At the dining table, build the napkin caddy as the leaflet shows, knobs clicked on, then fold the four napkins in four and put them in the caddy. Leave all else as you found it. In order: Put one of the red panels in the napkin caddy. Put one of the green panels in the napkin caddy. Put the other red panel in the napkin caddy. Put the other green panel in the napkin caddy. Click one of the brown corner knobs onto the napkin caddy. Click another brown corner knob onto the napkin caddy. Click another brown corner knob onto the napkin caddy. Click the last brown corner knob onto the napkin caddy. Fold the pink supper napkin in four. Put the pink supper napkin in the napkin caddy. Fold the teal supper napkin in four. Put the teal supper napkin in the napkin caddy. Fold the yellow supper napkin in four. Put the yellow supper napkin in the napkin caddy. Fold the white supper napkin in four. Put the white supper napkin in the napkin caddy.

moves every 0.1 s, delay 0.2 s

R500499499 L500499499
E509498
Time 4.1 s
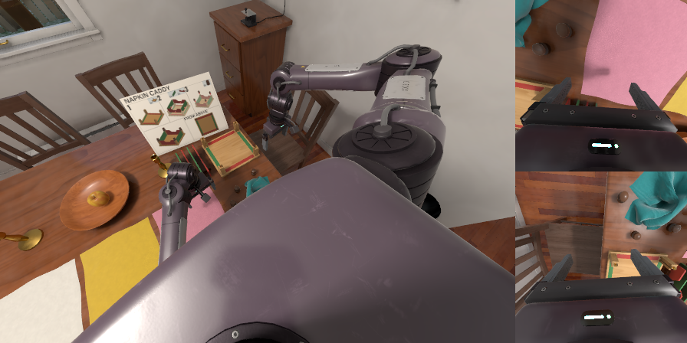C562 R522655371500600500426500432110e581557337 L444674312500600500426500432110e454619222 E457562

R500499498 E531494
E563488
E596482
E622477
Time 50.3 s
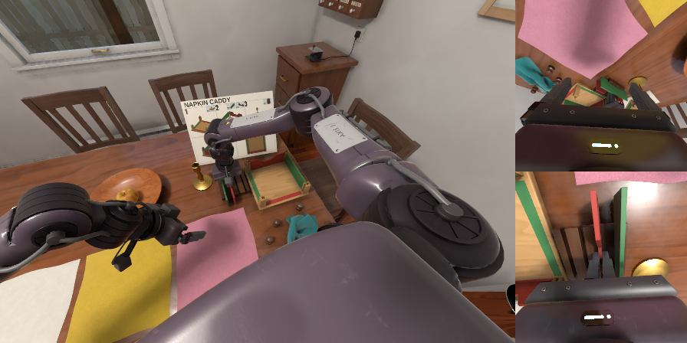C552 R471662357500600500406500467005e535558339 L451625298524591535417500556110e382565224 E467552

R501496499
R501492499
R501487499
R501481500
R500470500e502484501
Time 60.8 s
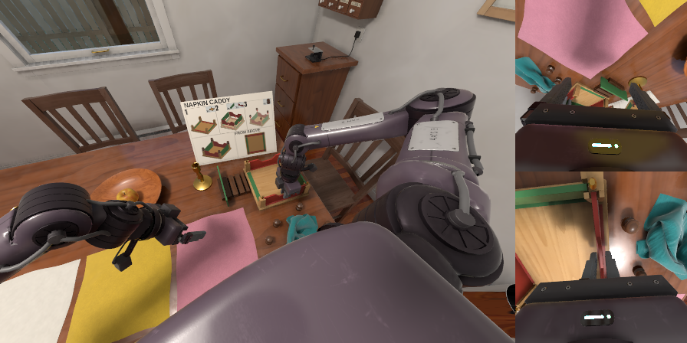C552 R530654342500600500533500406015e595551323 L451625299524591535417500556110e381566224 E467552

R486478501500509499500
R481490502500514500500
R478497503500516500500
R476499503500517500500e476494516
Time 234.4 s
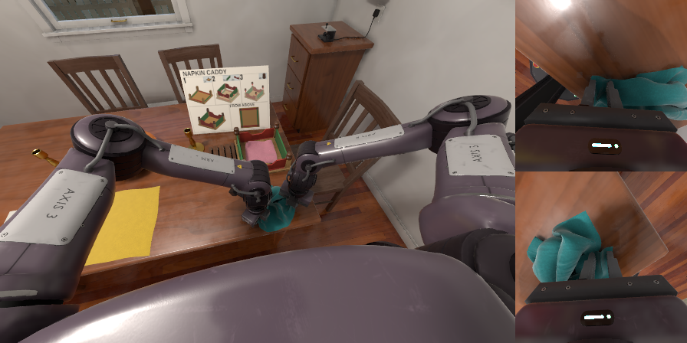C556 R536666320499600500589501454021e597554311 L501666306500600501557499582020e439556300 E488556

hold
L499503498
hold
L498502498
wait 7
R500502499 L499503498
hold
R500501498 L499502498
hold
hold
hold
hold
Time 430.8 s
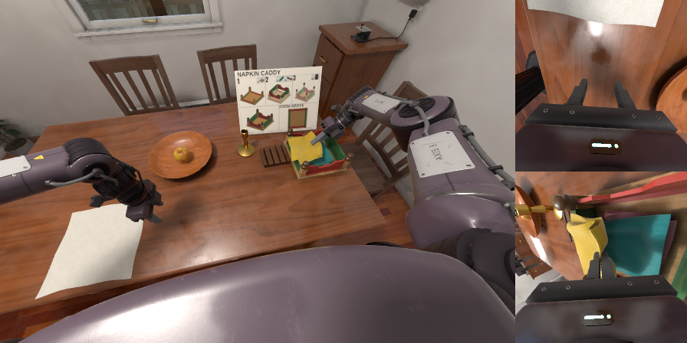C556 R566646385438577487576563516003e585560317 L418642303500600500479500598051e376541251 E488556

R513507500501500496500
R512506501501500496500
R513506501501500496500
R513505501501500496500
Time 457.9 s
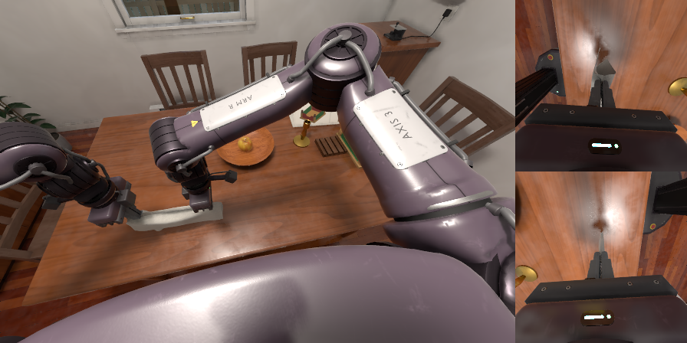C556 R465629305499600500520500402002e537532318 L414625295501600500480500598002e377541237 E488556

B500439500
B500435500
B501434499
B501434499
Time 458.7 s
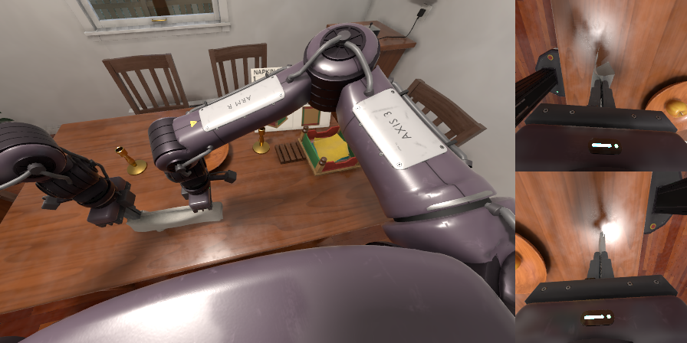C556 R464629305499600500520500402002e535532317 L412625294501600500480500598002e376541235 E488556

B500457500
L498499499 B500465499
B500474499
B501484500
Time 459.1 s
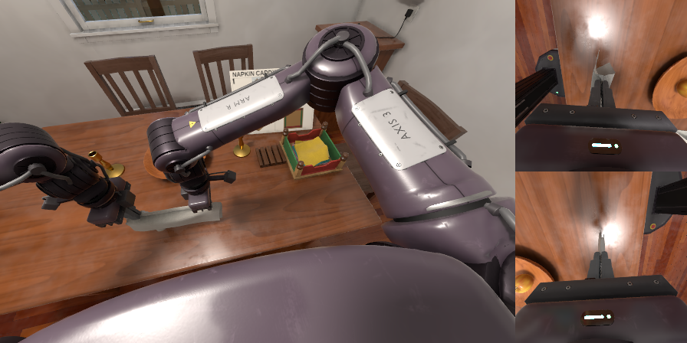C556 R463629305499600500520500402002e533532317 L412625294500600500480500598002e373541235 E488556

hold
hold
hold
hold
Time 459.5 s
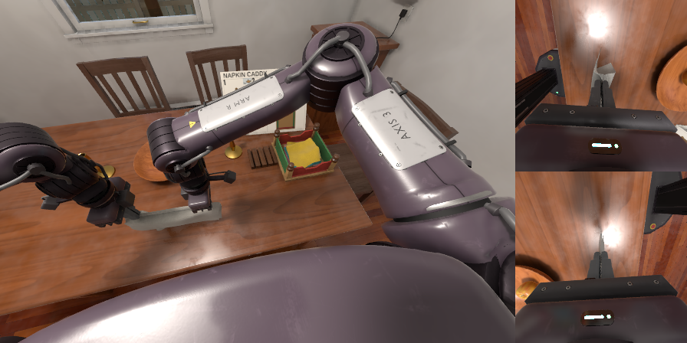C556 R463629305499600500520500402002e531532317 L412624294500600500480500598002e372541235 E488556

L502499499
hold
hold
hold
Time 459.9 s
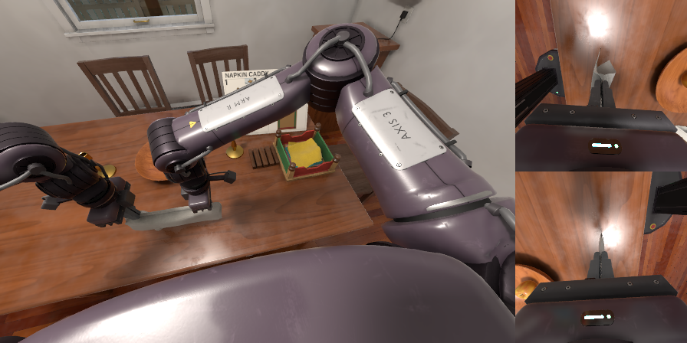C556 R464629305499600500520500402002e533532317 L413625295500600500480500598002e373541236 E488556

hold
R501499499500500500500 L501499499500500500500
hold
hold
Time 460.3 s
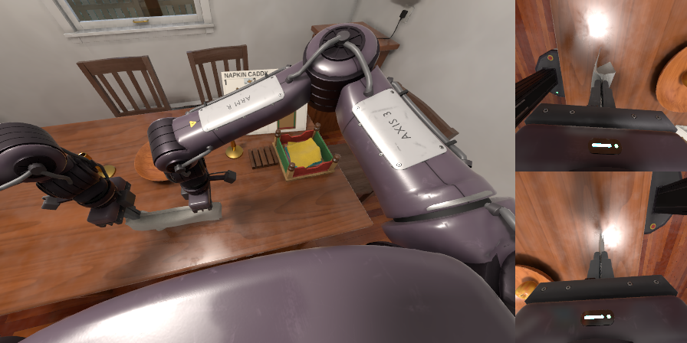C556 R464629305499600500520500402002e532532317 L413625295500600500480500598002e373541235 E488556

hold
hold
hold
hold
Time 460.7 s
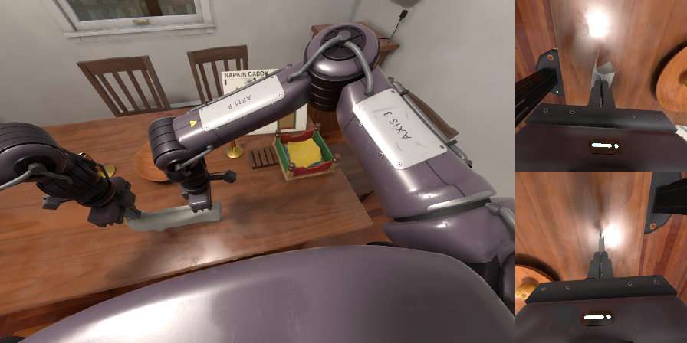C556 R464629305499600500520500402002e532532317 L413625295501600500480500598002e373541235 E488556

hold
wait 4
R505500499 L504499499
R510500499 L509499499
R517500499 L516500499
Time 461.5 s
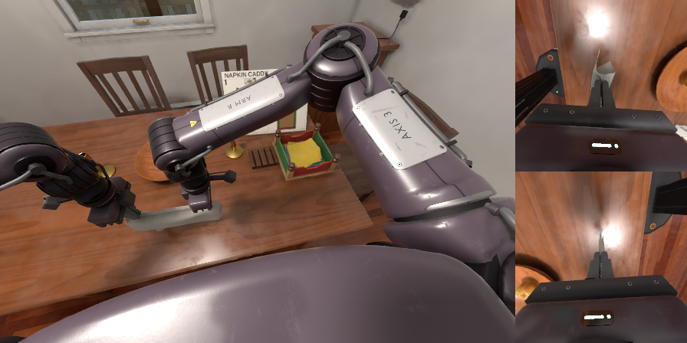C556 R464629305499600499520500402002e533532317 L413625295501600500480500598002e373541236 E488556

R522499499 L522500498
R525499499 L525500498e505490518
R527500499 L527500499e507485521
R527500499 L527499499
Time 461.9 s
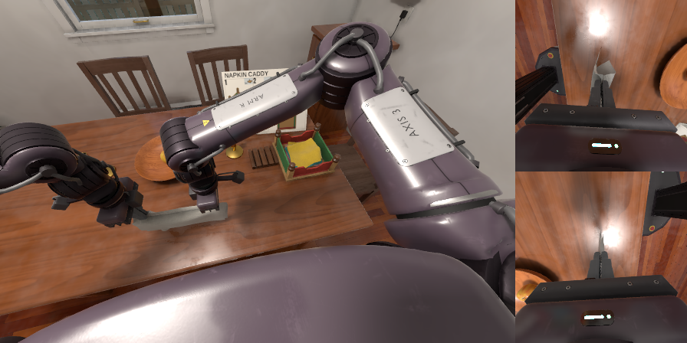C556 R471629305499600500520500402002e541532319 L420625294500600500480500598002e374538242 E488556

R527500498 L527499498
R527500498 L527500498
R527500499e522496501 L527501498
R527500499 L527500498
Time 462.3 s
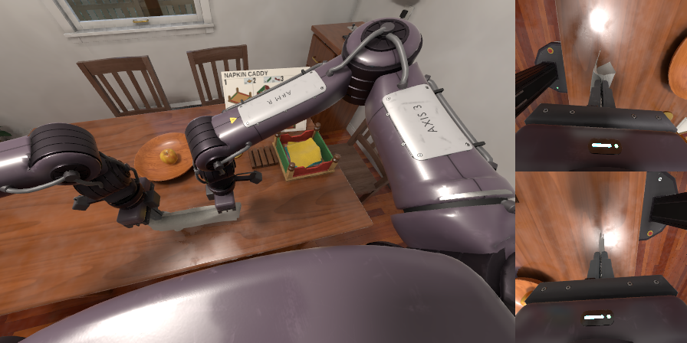C556 R482629304499600500520500402002e551532321 L431625294500600500480500598002e378534251 E488556

R527500498 L527500498
R527500498 L527500498
R527500499 L527500498
R527500499500500499500 L527500498e518494525
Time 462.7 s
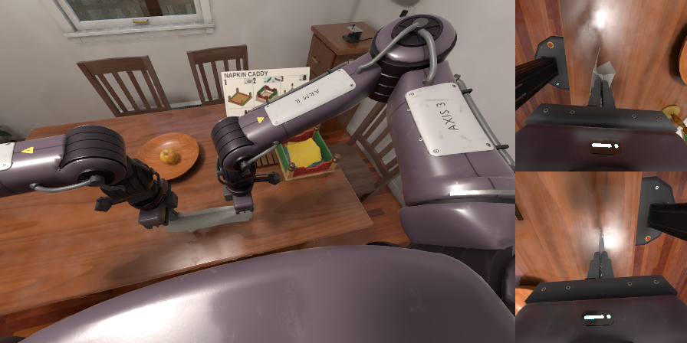C556 R494629304499600500520500402002e561531321 L443626294500600500480500598002e383533261 E488556

R526500499 L527500499
R523503502 L524503502
R519506506499500499500 L519506506499500500500
R511508509498500499500 L510508509498500500500
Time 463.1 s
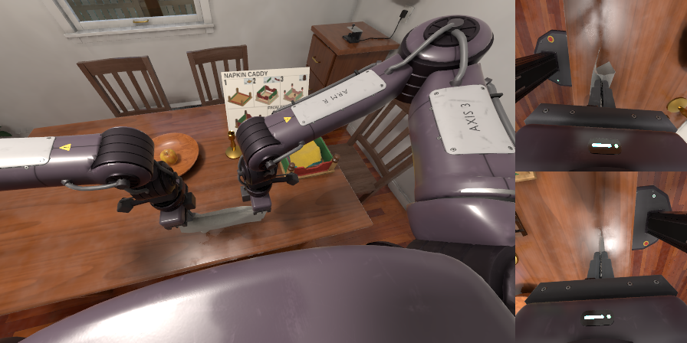C556 R505630304499600500520500402002e572531319 L454626294500600500480500598002e390531272 E488556

R503509511498500499500 L503509511497500499500
R499509511498500499500 L498509511497500499500
R497508510498500500500 L497509511498500499500
R498508510498500500500e494502501 L497509510498500500500
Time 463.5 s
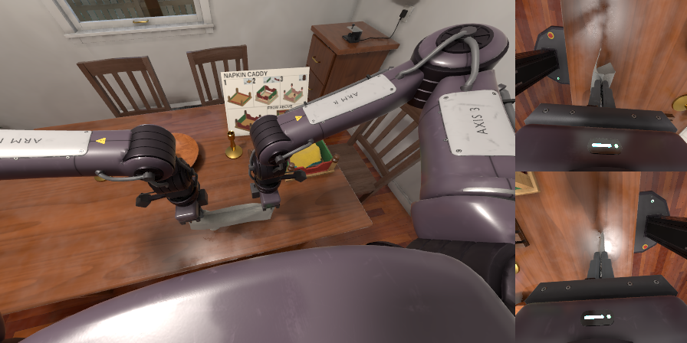C556 R508634308501600497520497402002e574534319 L458630298501600497480504598002e394533276 E488556

R499509511498500499500 L498508511498500500500
R498509511497500499500 L498508511497500499500
R498509511496500499500 L498509511497500499500
R498509511496500499500 L498509511497500500500
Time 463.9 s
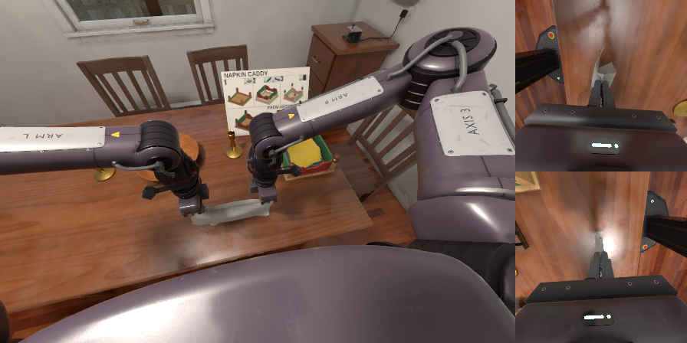C556 R508638314502600493520493402002e572535320 L457634304502600493480507598002e395536279 E488556

R498508510497500500500 L498508511496500500500e509502509
R498508510497500500500 L497508511496500499500e509502508
R498509510497500499500 L498508510496500499500
R498509510496500499500 L498509510496500499500
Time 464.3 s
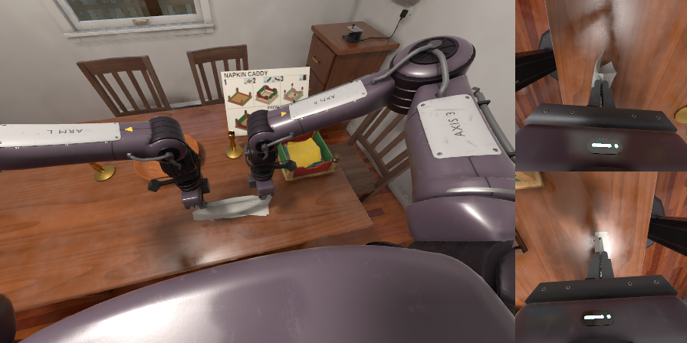C556 R507642318502599487520487403002e569538321 L456638309503599487480513597002e399537281 E488556

R498509510496500499500 L497509511497500500500
R498508511497500499500 L497509511497500500500
R499508510497500499500 L498508511497500499500
R499509510496500500500 L498508511496500499500
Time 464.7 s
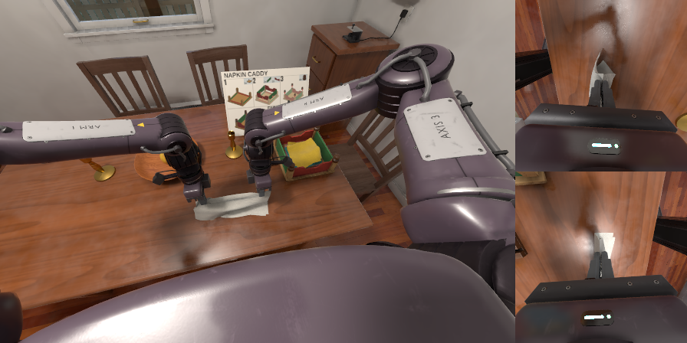C556 R505646323504598481520480404002e565541322 L454643314504598481480519596002e402540285 E488556

R498509510496500500500 L498509510496500499500
R498509510497500499500 L498509510497500500500
R498508510497500499500 L498509510497500500500
R498508510496500499500 L498509510496500499500
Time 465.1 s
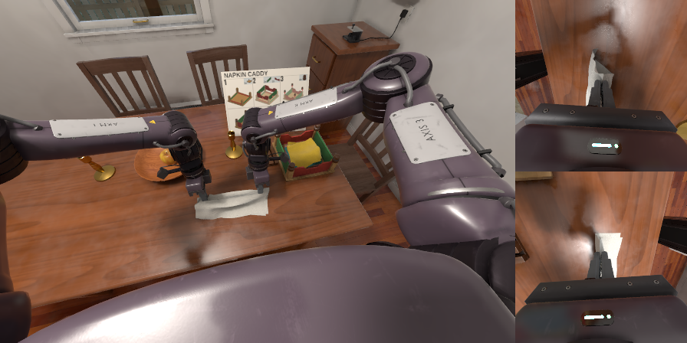C556 R504651328505597475519475405002e560544322 L453647319505597475481525595002e407543288 E488556

R499509510496500499500 L497509511496500499500
R498509510497500499500 L497509510496500500500
R498509510497500499500 L498508510497500500500
R499509509496500499500 L498508510497500499500
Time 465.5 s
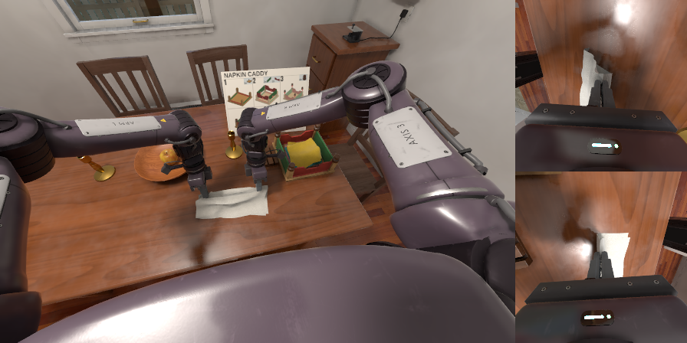C556 R503655333506595469519469407002e553548323 L452651324506595469481531593002e413547292 E488556

R499508510496500499500 L498509510497500499500
R498508511497500499500 L498509511497500500500
R498508511497500499500 L497508511497500500500
R499507510 L497507511497500500500
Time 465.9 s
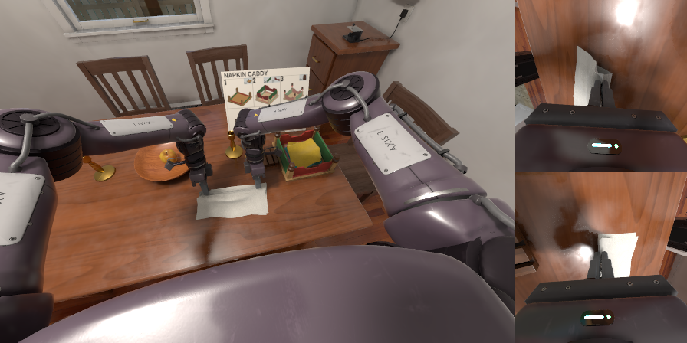C556 R503659338507593464518463409002e545553322 L451655329508593464481536591002e421551295 E488556

R498506509499500500500 L498506509498500500500
R499504506499500500500 L499504506
R500502503499500500500 L499502503500500500500
hold
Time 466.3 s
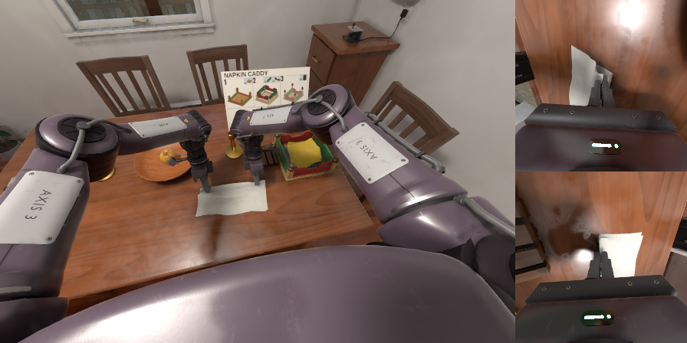C556 R501662343508592461518460410002e536557319 L450659334508592461482540590002e430555297 E488556

R501500499
hold
hold
hold
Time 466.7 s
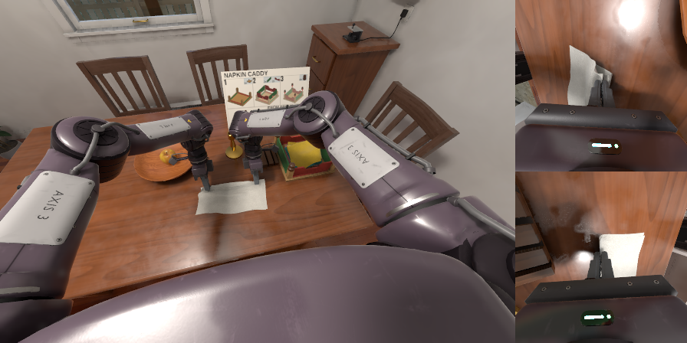C556 R501663344508591460518459410002e535558319 L450659335508592461482540590002e431556298 E488556

hold
R501499497 L499499497
L499499497499500500500
R501498497
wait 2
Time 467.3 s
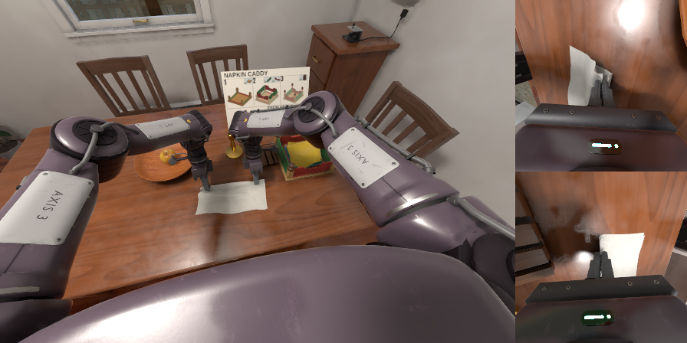C556 R501663344508591460518459410002e535558319 L450659335508591460482541589002e432556298 E488556

hold
L500500498501500500500
L500501500502500501500
L499502503504500501500
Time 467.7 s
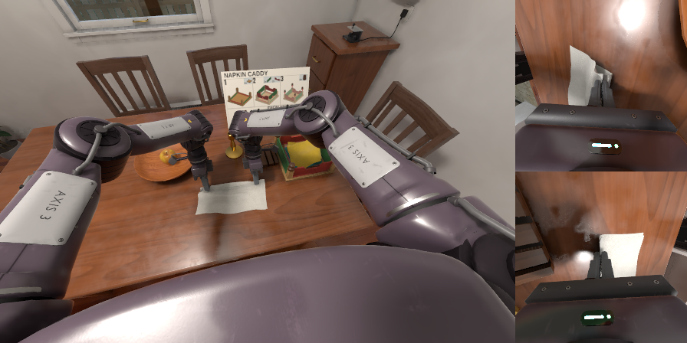C556 R501663344508591460518459410002e535558319 L450659335508591460482540590002e432556298 E488556

L499503505505500501500
L498503506506500501500
L499504506507500502500
L499504507507500502500
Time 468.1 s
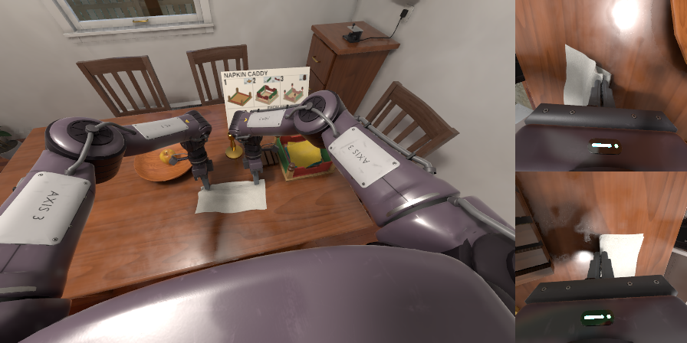C556 R501663344508591460518459410002e535558319 L450661338507594467481534592002e429556297 E488556

L499503507507500501500
L499503507507500501500
L499503506506500501500
L500503504504500501500
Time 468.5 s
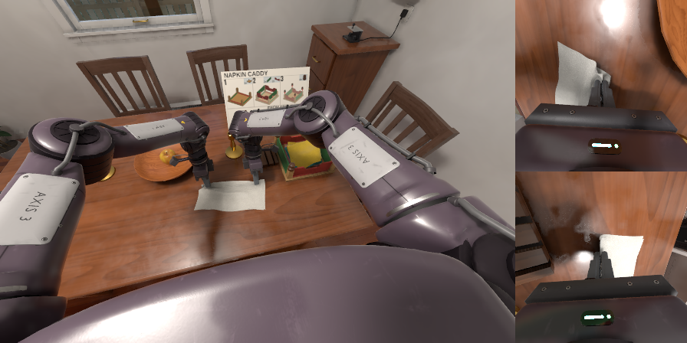C556 R501663344508591460518459410002e535558319 L449663342505597477481523595002e425555296 E488556

L500502501503500501500
L500500500
hold
hold
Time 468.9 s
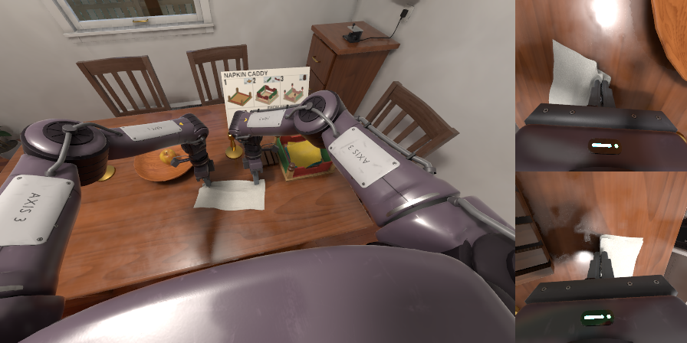C556 R501663344508591460518459410002e535558319 L449664343504598482480519596002e423555296 E488556

hold
R502499498500500500524 L500499498500500500524
hold
hold
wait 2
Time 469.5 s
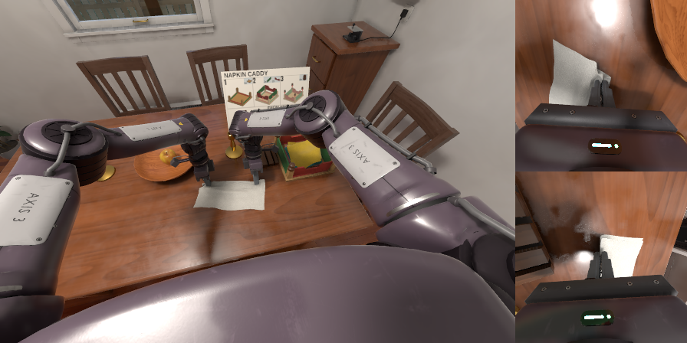C556 R501663344508591460518459410002e536558319 L449664343504598482480519596002e423555296 E488556

hold
hold
hold
hold
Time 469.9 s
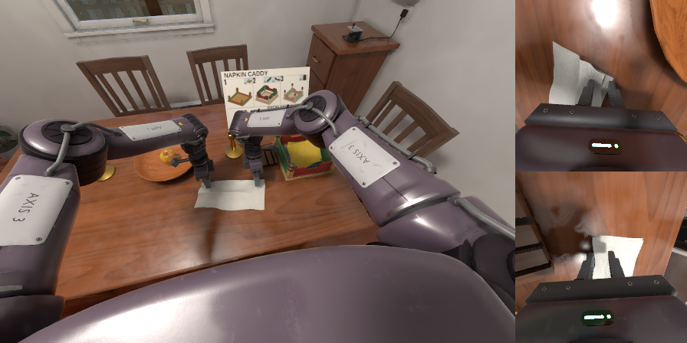C556 R501663344508591460518459410026e536558319 L449664343504598482480519596026e423555296 E488556

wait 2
R501498498501500500500 L501497499
R501496499502500500500 L501495499501500500500
R501492500505500500500 L500491498502500501500
R501489500506500501500 L500488498503500501500
R501486501507500502500 L500486498504500500500
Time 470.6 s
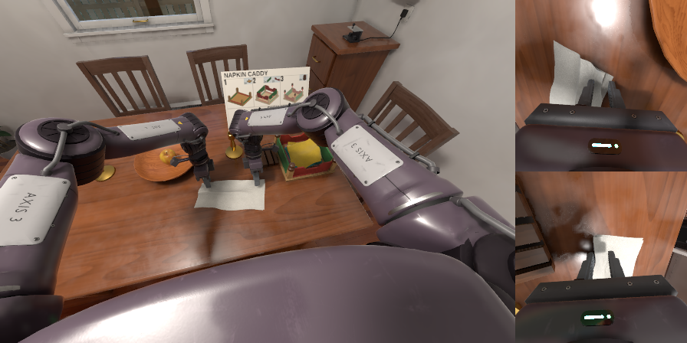C556 R501661344508593464518463409026e539555320 L449662343503598483480517597026e422554295 E488556

R500486501508500502500 L500486498504500501500e493488498
R500486502508500501500 L500486498504500501500
R500488501507500501500 L501487499503500501500
R500491500505500501500 L500491499502499500500
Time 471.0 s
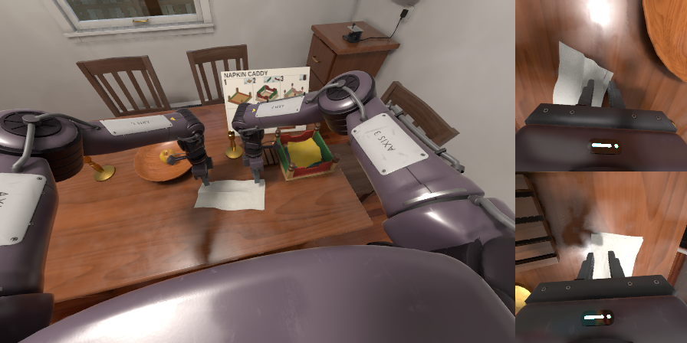C556 R501655345506597475519474405026e548549322 L449656343502599489480511597026e417548294 E488556

R500494500503500501500 L500494499502500500500
R500497500 L500497499501500500500
R500498499
hold
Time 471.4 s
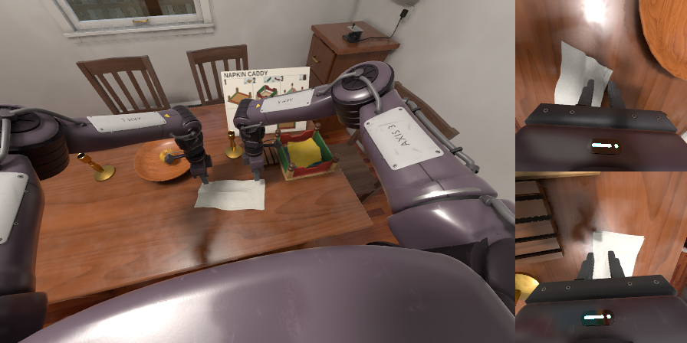C556 R501653346504598480519479404026e551546322 L449653343502600492480509598026e415546293 E488556

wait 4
R501500500 L501499499
hold
hold
R500499498
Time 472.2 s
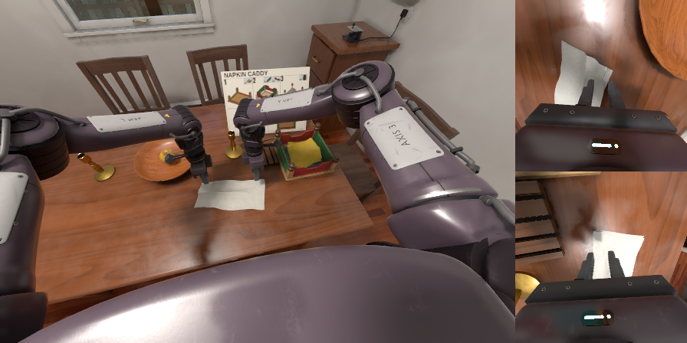C556 R501653346504598480519479404026e551547322 L449653343502600491480509598026e415546293 E488556

hold
R500499499501499500500 L499499498
R499499499501497500500 L497498496
R497499499502494501504 L494496493501500500505
R494499500503490502500 L491493490502500501500
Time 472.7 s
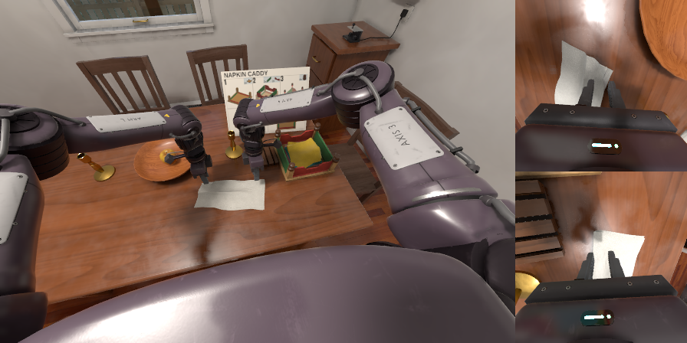C556 R500653346505598480521480404026e551546322 L448653343502600491480509598026e414546292 E488556

R493499500504487502508e493494500 L489491487502500501510
R491499499504486503500e492493499 L487491486502500500500
R491499500505485503503 L486492485502500500504
R492499500505485502500 L487492485502500501500
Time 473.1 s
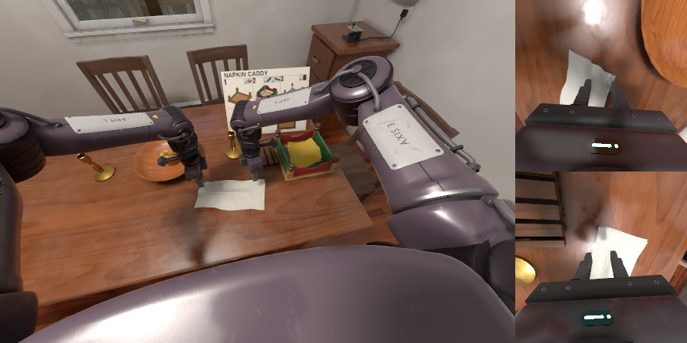C556 R497653347504599486539486409034e549544322 L444650338501600495480506598036e407543288 E488556

R492499500504486502504 L487491485502500501505
R492499500504486503500 L487491486
R492499500505485503503 L487492485502500500504
R492500500505485503500e498504500 L488492485
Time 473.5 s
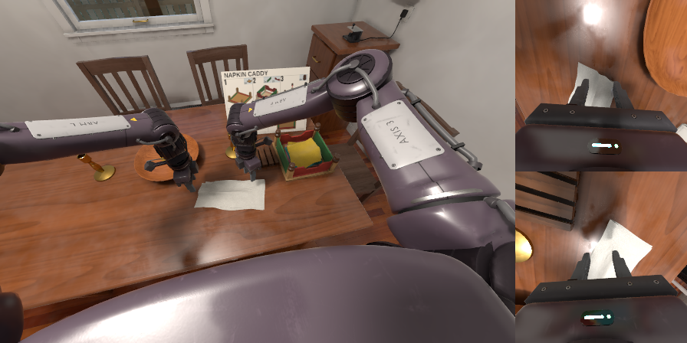C556 R493652347503600494559493419041e547542322 L438647332500600497480503598045e399540282 E488556

R491500499504486502503e497505500 L488492484502500501500
R491500500502486501500e492502499 L488493484
R490500500501485501503e488501498 L489495483e490495488
R489500499500484501500 L489496482
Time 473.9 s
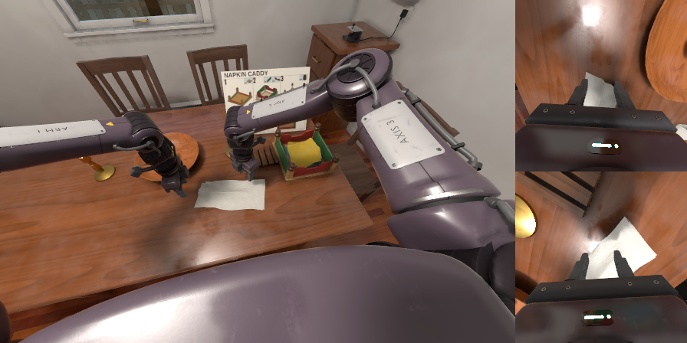C556 R489652347501600500576499435047e546541322 L432643325500600500480500598049e391538274 E488556

R489501499500484500503 L489496482
R489501499500485500500e489508499 L489496482
R490501499500485500503e490509499 L489496482
R490502499500485500500 L490497481
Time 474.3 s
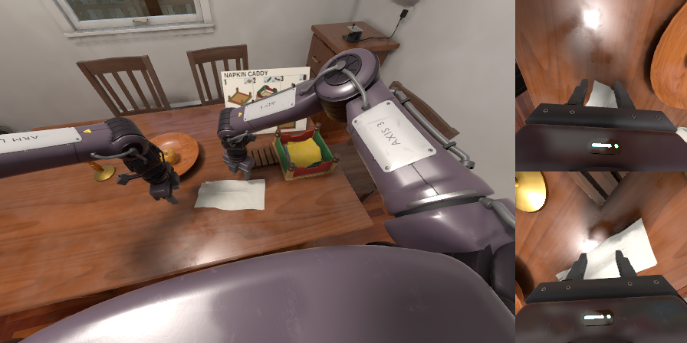C556 R484653348500600500589500455053e541543321 L427642318500600500480500598049e386536267 E488556

R490502499500485500503 L489497481e488507482
R490501499501485501500 L489496481e489505481
R490500499501485501500 L490496482e491502483
R491501499500486500500e488508497 L490496483e491503482
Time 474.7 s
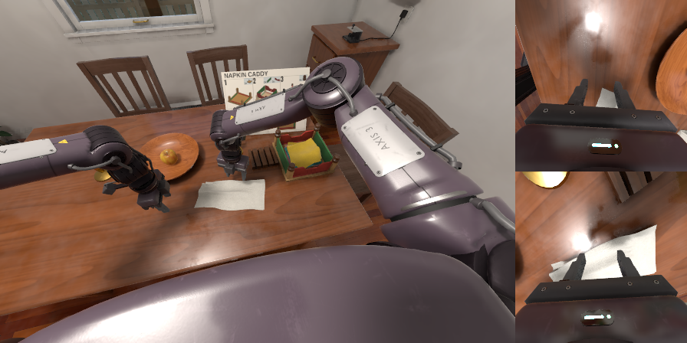C556 R479654348500600500597500477059e536544320 L422641310500600500480500598049e381537258 E488556

R492501499500488500503e490510498 L492497486e492506484
R496501499500492500500 L495498490
R498500500500496500500 L498498494
R500500499
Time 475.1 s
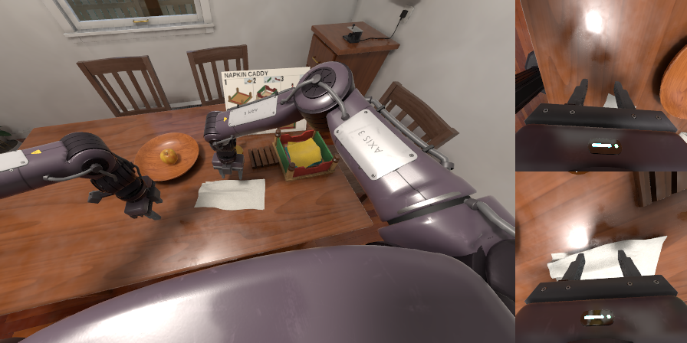C556 R475655348500600500600500495062e533545319 L418640304500600500480500598049e377539251 E488556

hold
hold
hold
R501501499
R501503499
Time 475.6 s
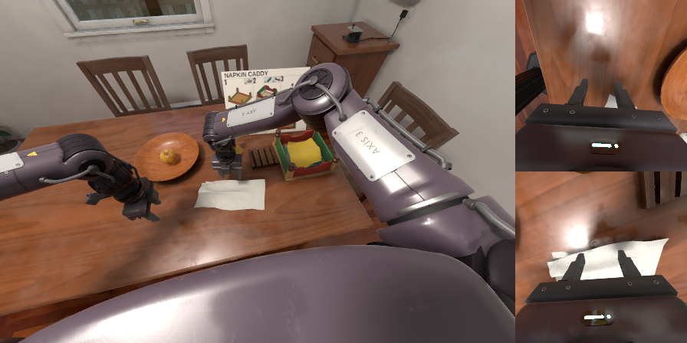C556 R475655348500600500600500496062e532546319 L418640304500600500480500598049e377539251 E488556

R502506499
R502508500e498512500
R502510501e498516500
R502511500500500501500e499514500
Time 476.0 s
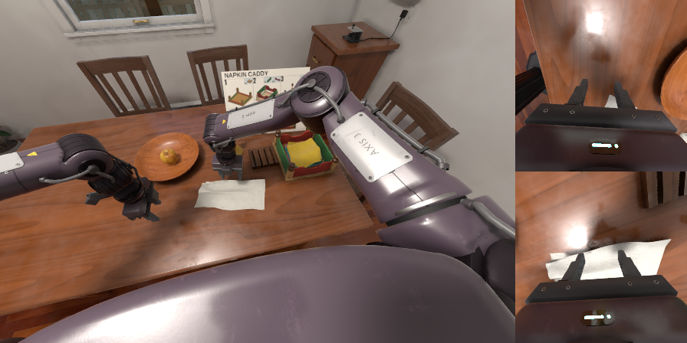C556 R475658348500600500600500496062e532548319 L418640304500600500480500598049e377539251 E488556

R501510500e497511499
R501509500
R501507499
R502504499
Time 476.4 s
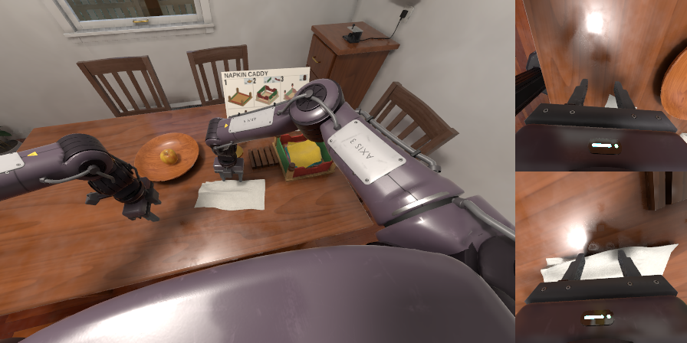C556 R475663348500600500600500496062e532553319 L418640304500600500480500598049e377539251 E488556

hold
R501500499
hold
R501499499
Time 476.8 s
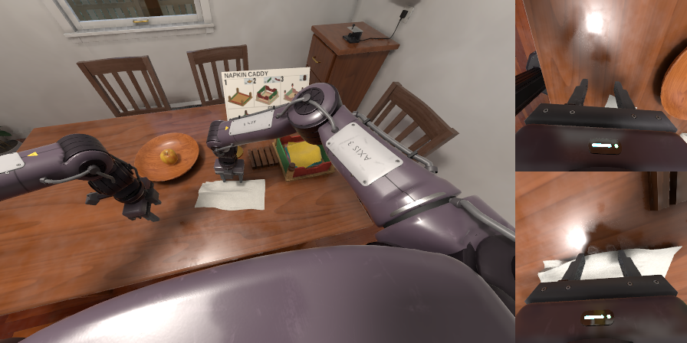C556 R475664348500600500600500496062e532554319 L418640304500600500480500598049e377539251 E488556

hold
hold
hold
R502499500
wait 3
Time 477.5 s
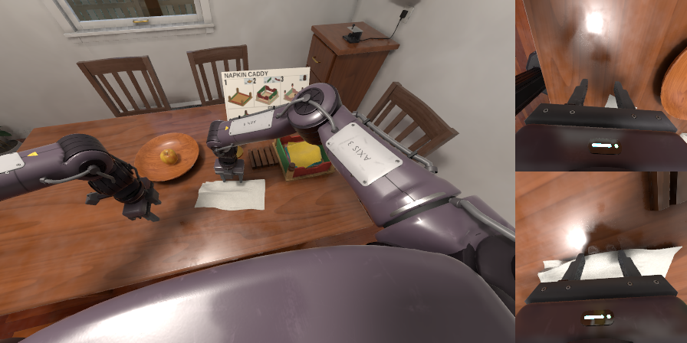C556 R475664348500600500600500496062e532554319 L418640304500600500480500598049e377539251 E488556

hold
R501500499
R501501499
R501502498
hold
R502501499
R502501499
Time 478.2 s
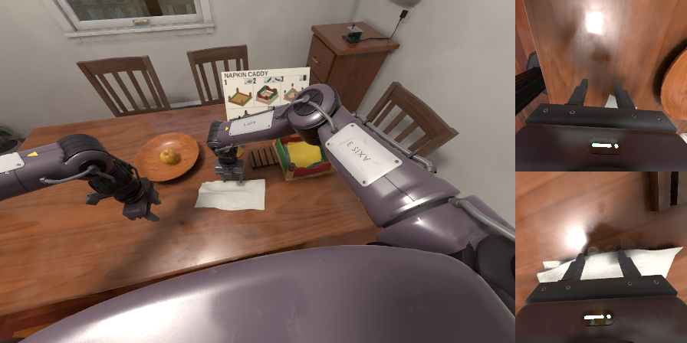C556 R475665348500600500600500496062e532554318 L418640304500600500480500598049e377539251 E488556

R501501499
R501502499
hold
hold
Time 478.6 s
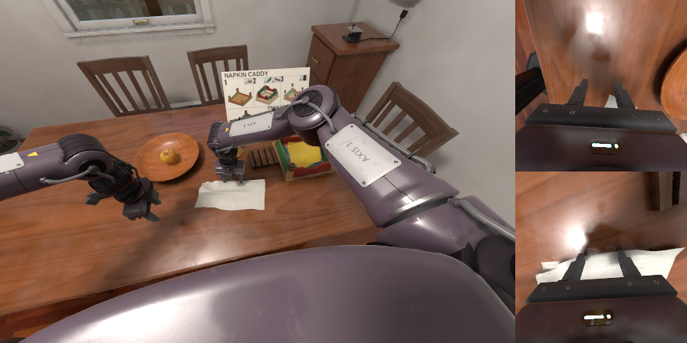C556 R475666348500600500600500496062e531555318 L418640304500600500480500598049e377539251 E488556

hold
R501501499
hold
R501502499500500500491
hold
